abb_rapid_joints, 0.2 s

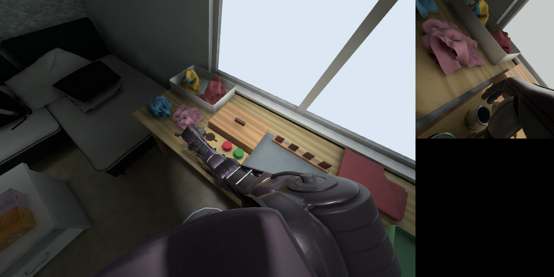R joints 27 -1 -19 57 -27 -66 67, 557 -130 812, -1 -1 -100, 76 -65 0, 59, tips 12 4 104, 20 75 105, 5 75 105, -8 34 55, -18 33 49. Torso joints 803. Base. Head -21 57. Camera 116 -26 1511, 50 -19 -84, -35 -94 0
MoveAbsJ [26.5,-1.5,-19.2,57.3,-27.1,-66.2,66.7], vmax, fine, tool0;
g_MoveTo 58.5;
Set_thumb [12.2,3.7,104.4];
Set_index [19.5,74.6,105.3];
Set_middle [5.2,75.1,104.9];
Set_ring [-8.3,34.2,54.6];
Set_little [-17.8,33.4,48.9];
Set_torso [803.3];
Set_base [0.0,0.0,0.0];
Set_head [-20.6,57.4];

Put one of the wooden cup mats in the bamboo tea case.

MoveAbsJ [25.5,-0.9,-19.0,61.0,-26.4,-67.5,65.2], vmax, fine, tool0;
g_MoveTo 58.6;
Set_thumb [12.2,3.8,104.5];
Set_index [19.5,75.4,105.1];
Set_middle [5.2,75.2,104.8];
Set_ring [-8.4,34.3,54.2];
Set_little [-17.6,33.4,48.8];
Set_head [-20.5,57.4];
